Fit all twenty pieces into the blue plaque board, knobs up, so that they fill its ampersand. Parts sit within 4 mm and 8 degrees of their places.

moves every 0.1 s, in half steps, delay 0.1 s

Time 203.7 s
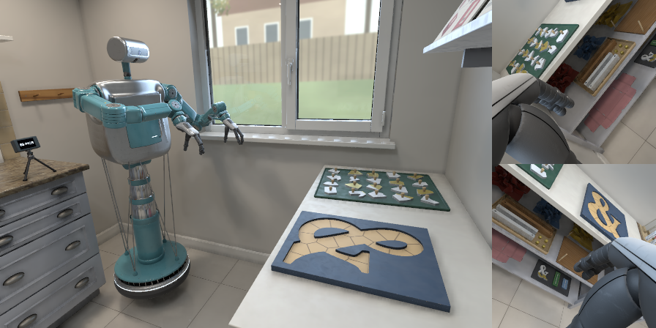C516 R434579587500600500579500439096t515488623i521606624m504606625e363530549 L477588671500600500421500561096t515512623i521394624m504394625e415567737

hold
Lm500502500
Li498500500m500519499
Li496500500m500544485
Li495500500m501554462
Lm502540457
Li498500500m502517470
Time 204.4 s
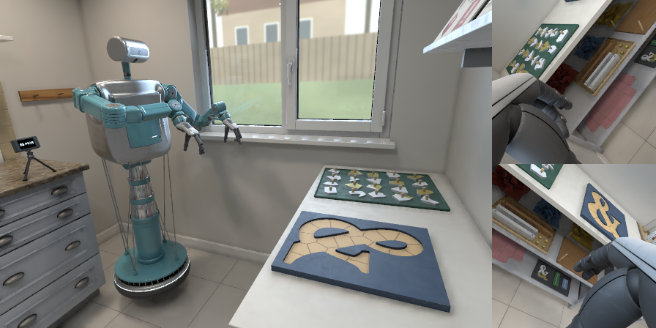C516 R434579587500600500579500439096t515488623i521606624m504606625e363530549 L477588671500600500421500561076t515512623i517395624m505448599e415567737

hold
Lm500501494
Li500501500m500500495
R499500496 Lt500494501i500506501
R497500490 Lt500489501i500511501
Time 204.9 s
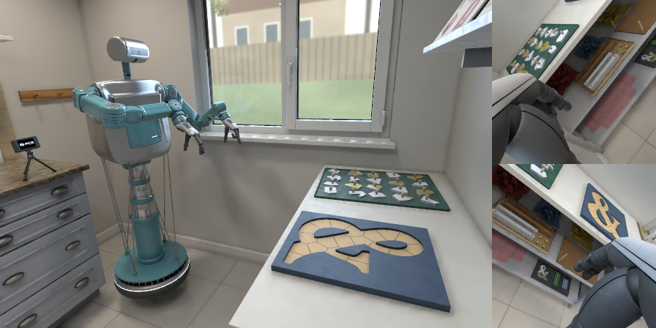C516 R434579587500600500579500439096t515488623i521606624m504606625e363530549 L477588671500600500421500561071t515512623i516396624m506457575e415567737

R494498472500502500500 Lt500488501i500514501
R490496449500504500500 Lt500487500i500514500
R481496424500506500500 Lt500488500i500513500
R472496406500506500500 Lt500487500i500512500
R464494400500506500500 Lt500487500i500512500
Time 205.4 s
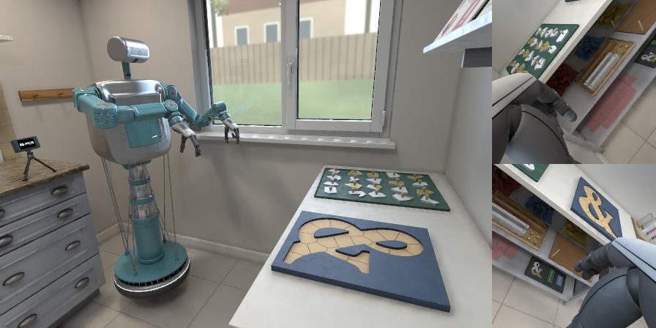C516 R431578574500600500577500437096t515488623i521606624m504606625e357529543 L477588671500600500421500561041t515493624i516417625m506456574e415567737

R458492400500506500500 Lt500489500i500512500
R452494403500508500500 Lt500491500i500512500
R449494406500508500500 Lt500491500i500510500
R444494410500508500500 Lt500491500i499505500
R441494415500506500500 Lt500497499i500504499
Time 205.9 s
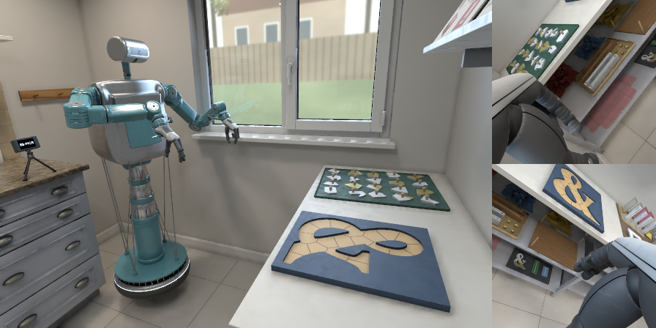C516 R418576547500600500573500432096t515488623i521606624m504606625e337526530 L477588671500600500421500561016t515477625i516435625m506457574e415567737

R436494418501506502500 Lt501486496i502516495m500500498
R433494423501508502500 Lt500497500i500501500m500500501
R430494428500508500500 Lt501492498i501506498m500500499
R425494434498508501500 Lt502483494i503514494m500500497
R422494437498508501500 Lt500502501i500497501m500500501
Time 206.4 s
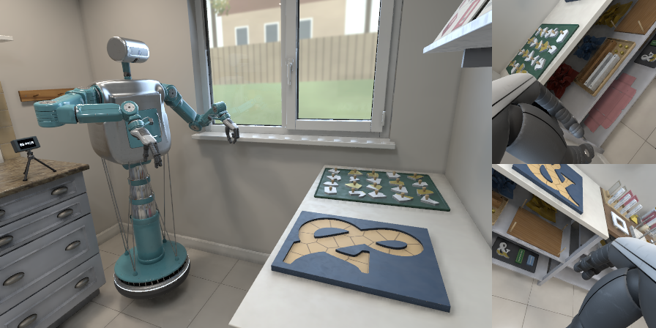C516 R400575526500600500568500427096t515488623i521606624m504606625e315523524 L477588671500600500421500561000t516465622i517444623m506456573e415567737

R421494441500508500500 Lt500497500i500501500m500500499
R419494448500506500500 Lt499509503i498488503m500500502
R416494451501506502500 Li498491502
R415494457501508502500 Lt499507502
R415494462500508500500 Li499497501
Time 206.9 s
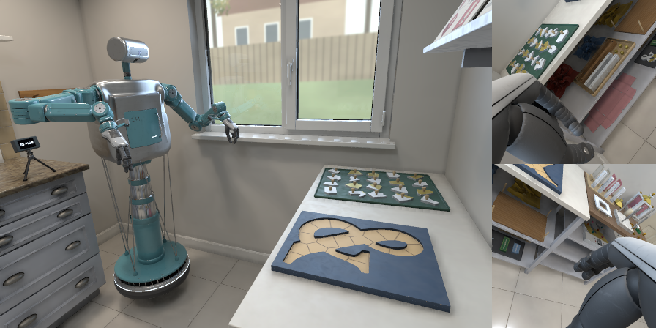C516 R378573511500600500563500423096t515488623i521606624m504606625e291519525 L477588671500600500421500561006t516468624i516438625m506457574e415567737

R414494468500506500500
R411494473500506500500
R411494477500508500500
R412494481500508500500
R413494487501508502500
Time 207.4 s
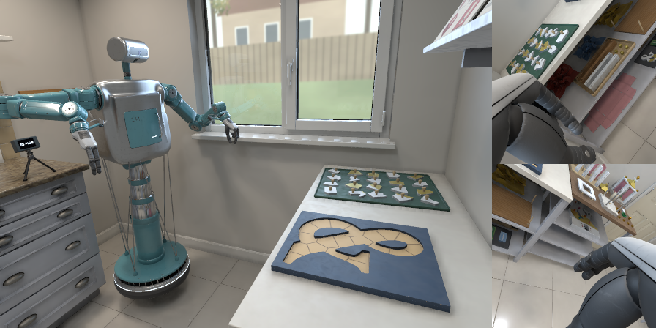C516 R354571504500600500558499419096t515488623i521606624m504606625e269515534 L477588671500600500421500561009t515470624i515436625m506457574e415567737

R413494493501508502500
R414494497500506500500
R414494503500506500500e441484562
R415494507500508500500e445486565
R418494510500508500500e448484568
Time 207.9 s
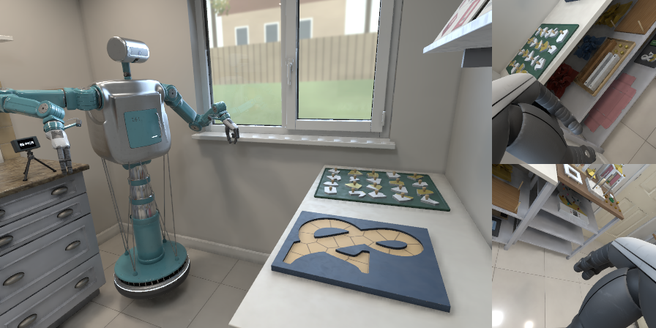C516 R331569503500600500553499415096t515488623i521606624m504606625e252509549 L477588671500600500421500561009t515470624i515436625m506457574e415567737

R421494514502506501500e458482566
R422494520502506501500 L500500500
R423494523500508500500
R427494529500508500500
R430494532500508500500e474484578
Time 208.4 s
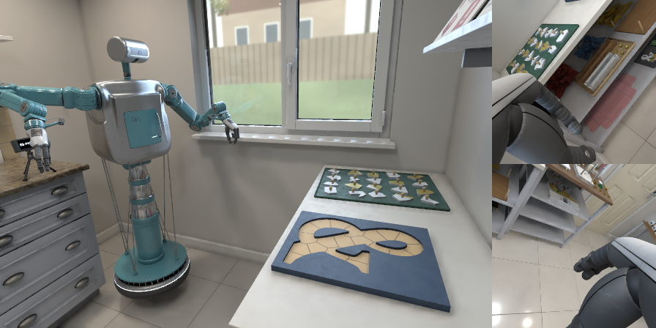C516 R309568508500600500547500412096t515488623i521606624m504606625e240504568 L477588671500600500421500561009t515470624i515436625m506457574e415567737

R432494533500506500500e477486581
R440494531500506500500e485486573
R454496529502506501500e489486559
R469498521502504501500e496490538
R482498511
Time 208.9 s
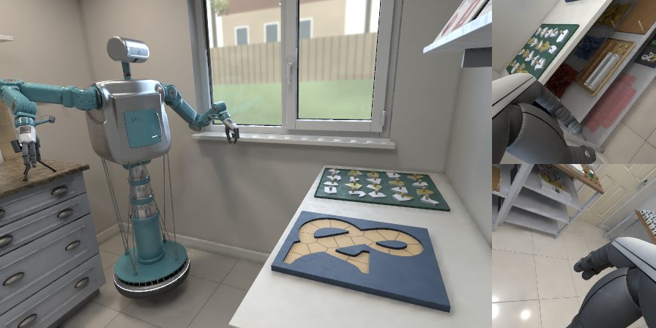C516 R294566516500600500541500409096t515488623i521606624m504606625e235500588 L477588671500600500421500561009t515470624i515436625m506457574e415567737

R493500504
hold
hold
R500500500
B502500500
B506502499
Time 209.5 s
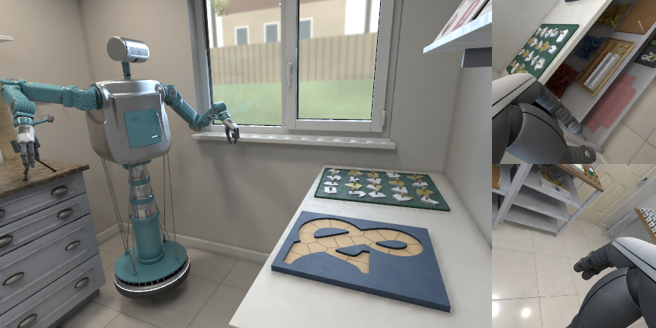C516 R292566517500600500541500409096t515488623i521606624m504606625e235499591 L477588671500600500421500561009t515470624i515436625m506457574e415567737

B512503498
B518505497
B524506496
B529508495
B534509495
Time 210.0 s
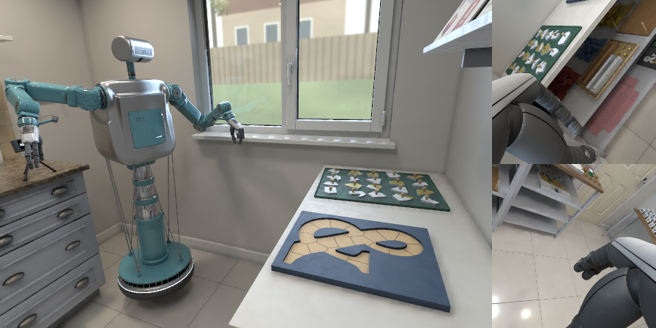C516 R300566514500600500540500408096t515488623i521606624m504606625e242499589 L486588665500600500421500562009t515470624i515436625m506457574e423567733

B539510494
B544511493
B549512492
B553514492
B556515491
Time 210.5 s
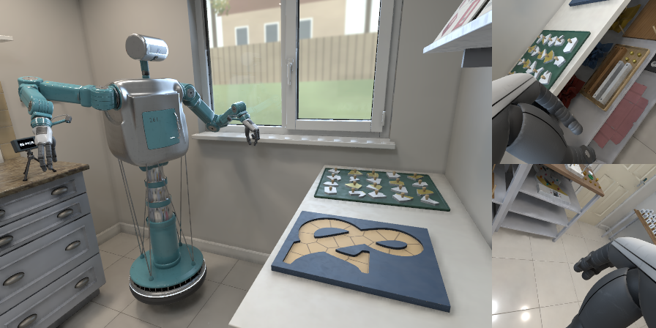C516 R319566505500600500538500407096t515488623i521606624m504606625e262499582 L509588651500600500423500564009t515470624i515436625m506457574e447567721

B559515490
B562516490
B565516490
B567517489
B568517489
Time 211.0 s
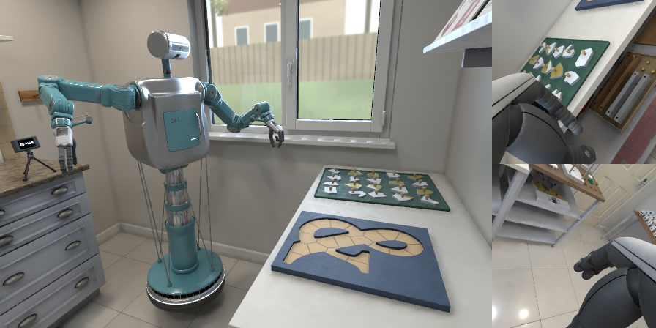C516 R346566492500600500534500406096t515488623i521606624m504606625e291499571 L542588630500600500425500567009t515470624i515436625m506457574e481567703

B568517489
B569518489
B569518489
B568517489
B567517489
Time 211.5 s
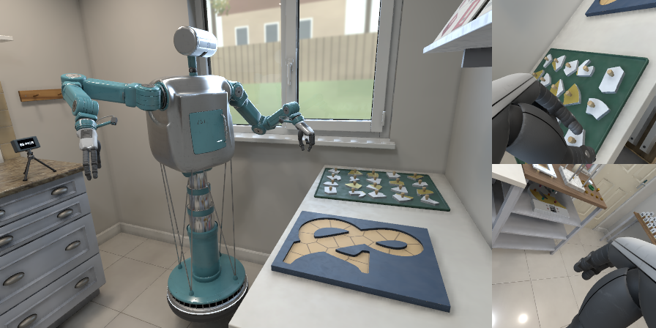C516 R376566475500600500530500405096t515488623i521606624m504606625e324499557 L578588606500600500428500570009t515470624i515436625m506457574e520567681

B566517490
B564516490
B561515490
B557515490
B554514491
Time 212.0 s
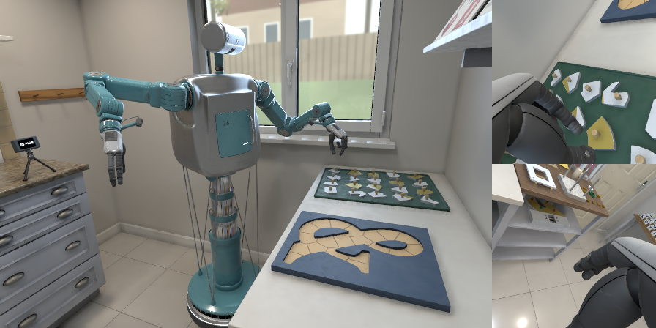C516 R402566459500600500526500404096t515488623i521606624m504606625e354499542 L609588581500600500431500573009t515470624i515436625m506457574e555567658

B551513492
B546512493
B541511494
B537510494
B532508495
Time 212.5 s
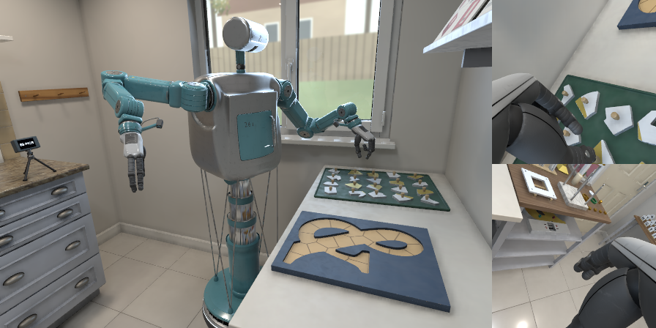C516 R422566446500600500523500403096t515488623i521606624m504606625e377499531 L632588562500600500433500574009t515470624i515436625m506457574e581567640

B526507496
B521505497
B515504497
B509502498
hold
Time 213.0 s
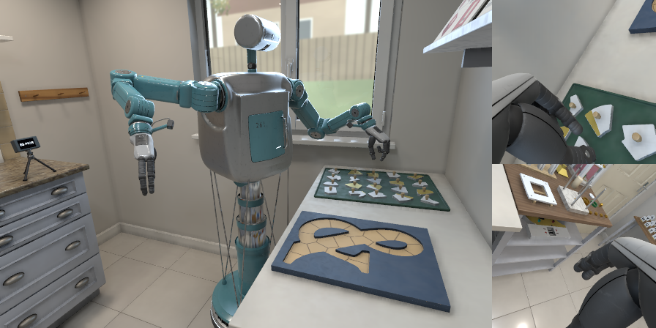C516 R430566440500600500522500402096t515488623i521606624m504606625e388499524 L642588553500600500434500575009t515470624i515436625m506457574e594567631

hold
hold
hold
hold
hold
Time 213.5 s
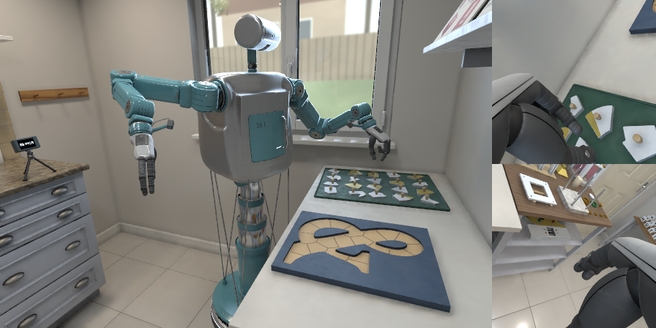C516 R430566440500600500522500402096t515488623i521606624m504606625e389499524 L642588553500600500434500575009t515470624i515436625m506457574e594567630

hold
E501502
E505519
E512548
E521580
E527602
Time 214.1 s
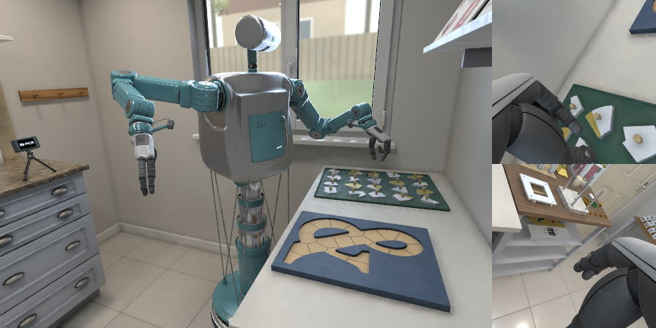C516 R430566440500600500522500402096t515488623i521606624m504606625e389499524 L642588553500600500434500575009t515470624i515436625m506457574e595567630

E528607
E523591
E515559
hold
hold
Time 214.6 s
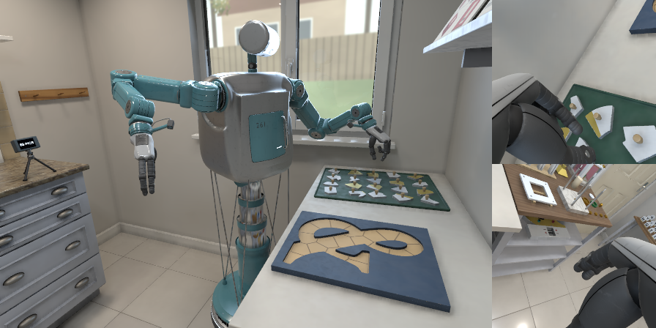C516 R430566440500600500522500402096t515488623i521606624m504606625e389499524 L642588553500600500434500575009t515470624i515436625m506457574e595567630

hold
hold
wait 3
B503493507
B508481520
B515468535
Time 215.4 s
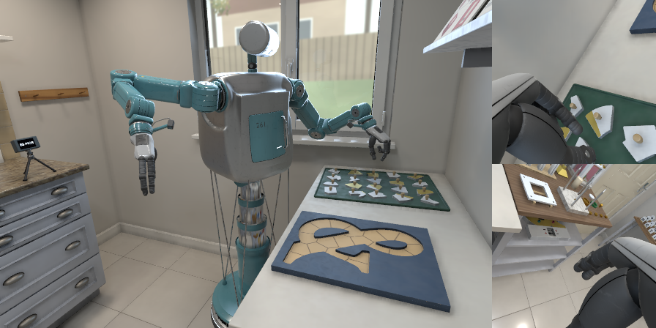C516 R431566439500600500523500403096t515488623i521606624m504606625e389499522 L642588554500600500434500575009t515470624i515436625m506457574e594567630

B520458546
B524452552
B525450554
B523453552
B519460544
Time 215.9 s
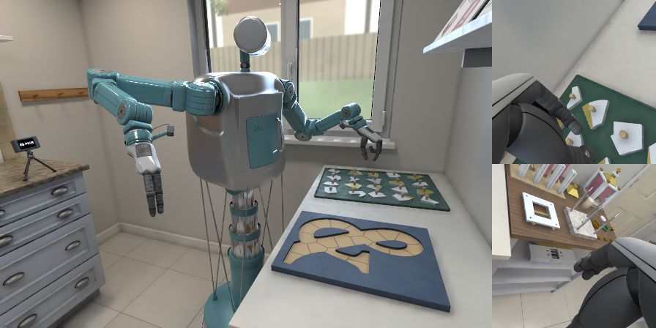C516 R445566405500600500539500408096t515488623i521606624m504606625e389499479 L633588554500600500422500562009t515470624i515436625m506457574e572567621

B514471533
B508484518
hold
hold
hold
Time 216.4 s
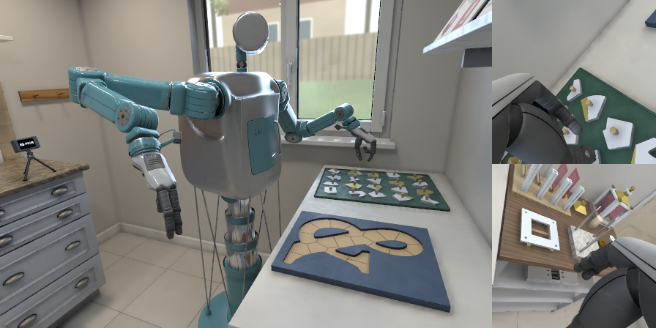C516 R456566385500600501549501413096t515488623i521606624m504606625e393499454 L627588553500600500416500554009t515470624i515436625m506457574e560567614

hold
hold
hold
hold
L500504504500502500500
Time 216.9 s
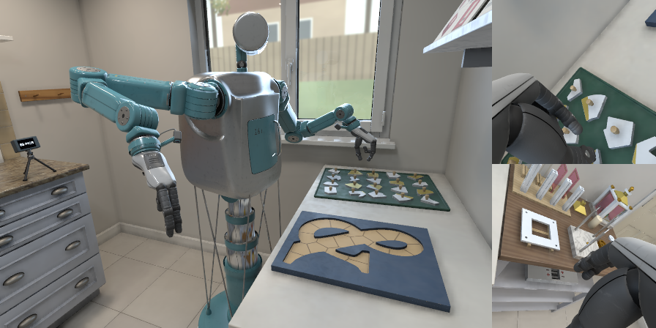C516 R456566386500600500549500413096t515488623i521606624m504606625e392499455 L627588554500600500416500554009t515470624i515436625m506457574e560567615

L498512510500504500500
L497532524500510500500
L495552538500516500500
L494570554500520500500
L492580562500524500500
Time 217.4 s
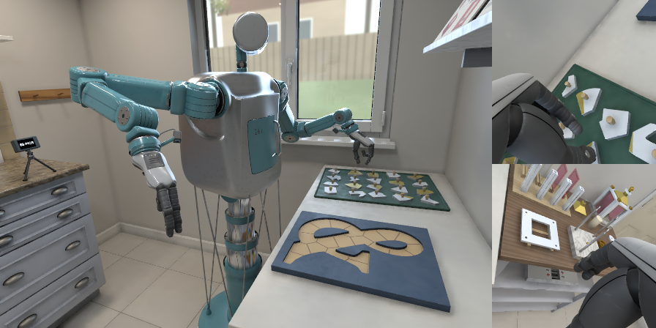C516 R456566386500600500549500413096t515488623i521606624m504606625e392499455 L627594559500600500420500560009t515470624i515436625m506457574e555567618

L492574558500522500500
L495560548500518500500
L497540530500512500500
L498520514500506500500
L498508504
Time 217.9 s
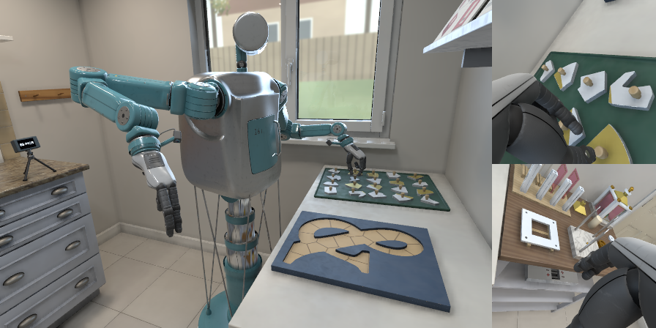C516 R456566386500600500549500413096t515488623i521606624m504606625e392499455 L625612572500600500432500573009t515470624i515436625m506457574e546565623

hold
L500500500
hold
L500502500
L500514500
L502526498502502500500
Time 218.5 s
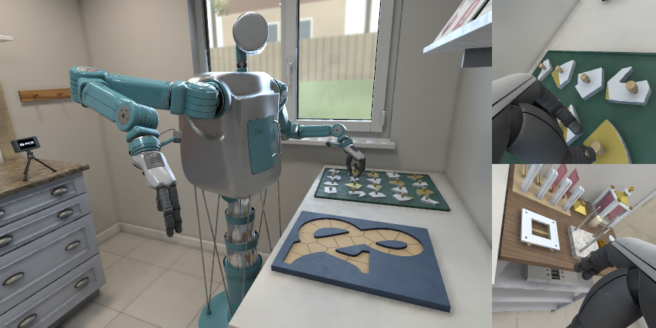C516 R456566386500600500549500413096t515488623i521606624m504606625e392499455 L625613573500600500432500574009t515470624i515436625m506457574e546565623

L502532498
L502532500500500500500
L500526500
L500520500t500496500i500502500
L500514500t500495500i500505500
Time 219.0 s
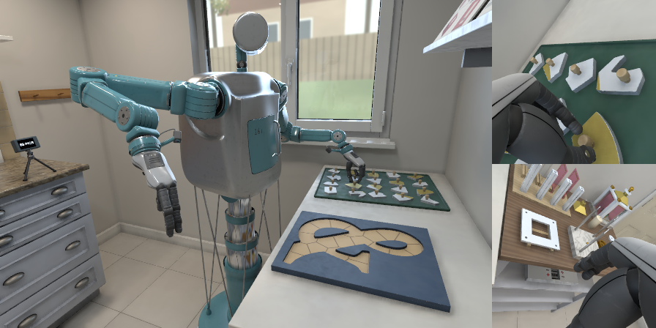C516 R456566386500600500549500413096t515488623i521606624m504606625e392499455 L625621573500600500433500574009t515470625i515436625m506457574e546567621

Lt500498500i500501500
L500502500t500494499i500505499m500500499
Lt500492498i501507498m500500497
hold
Lm500500497
Lt501494498m500500497
L500498500m500500497
L500490500m500500497
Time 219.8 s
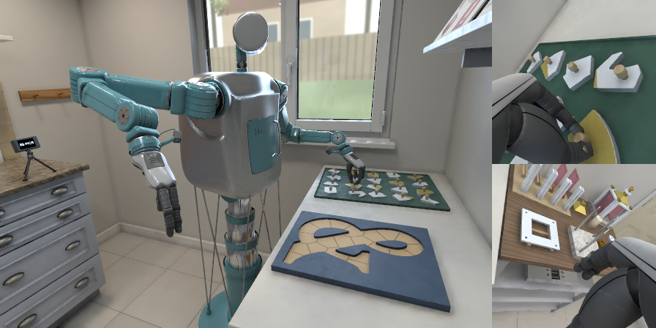C516 R456566386500600500549500413096t515488623i521606624m504606625e392499455 L625622573500600500433500574002t515465624i516440625m507456570e546568620

L500480500
L498466498m500500497
L496458494500502500500
L485456480500508500500
L471460463500514500500e500496504
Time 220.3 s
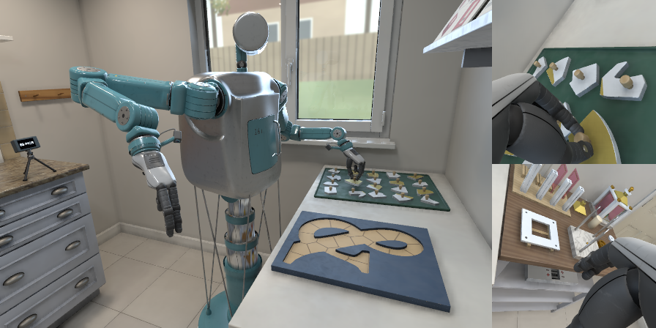C516 R456566386500600500549500413096t515488623i521606624m504606625e392499455 L625616572500600500433500574002t515465624i516440625m507456566e546566622

L456474443500522500500
L446488428500528500500
L440496420500530500500
L438500418500530502500
L436500418498532502500
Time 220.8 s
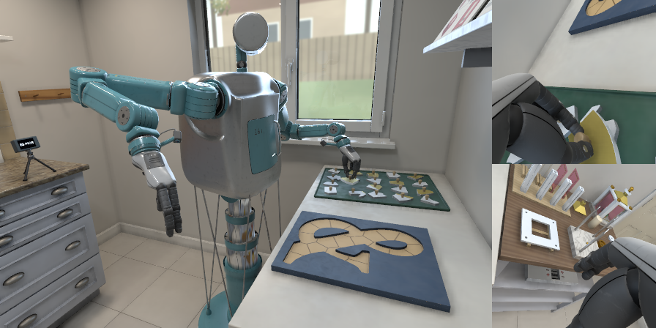C516 R456566386500600500549500413096t515488623i521606624m504606625e392499455 L613610556501600501450500587002t515465624i516440625m507456565e547566622

L436498418498532500500e513518476
L438500418498532500500e515524468
L438500416500532500500e519524461
L438500416500530500500e521526457
L436498418498530502500e521528451
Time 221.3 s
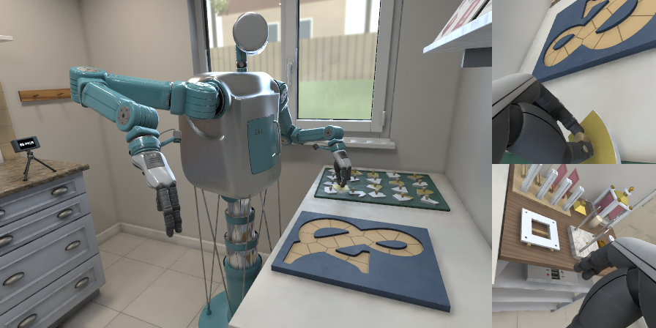C516 R456566386500600500549500413096t515488623i521606624m504606625e392499455 L596610534501600501477500597002t515465624i516440625m507456565e551571615

L436500418498532502500e520530443
L438498418500532500500e518528437
L438500418500532500500e516528432
L436500416498532500500
L436500416498530502500
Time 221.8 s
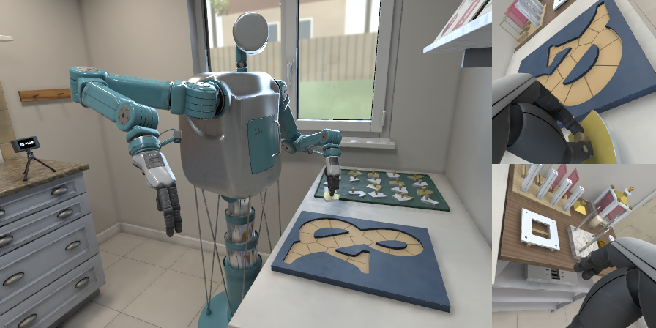C516 R456566386500600500549500413096t515488623i521606624m504606625e392499455 L578610512501600501507499600002t515465624i516440625m507456565e556578599

L438498418500530500500
L438498418500532500500
L438500418500532500500
L440506422498530502500
L444512430498526502500e490506426
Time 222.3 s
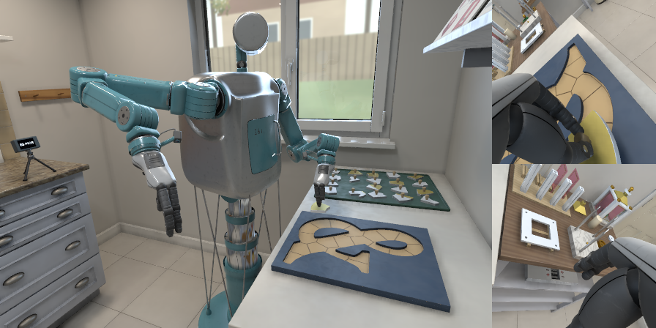C516 R456566386500600500549500413096t515488623i521606624m504606625e392499455 L561610489501600501535499594002t515465624i516440625m507456565e560583577

L458518447500520500500e488504444
L473522465500514500500e503498468
L485522480e512494490
L496516494e512494502
L500508500e508498506
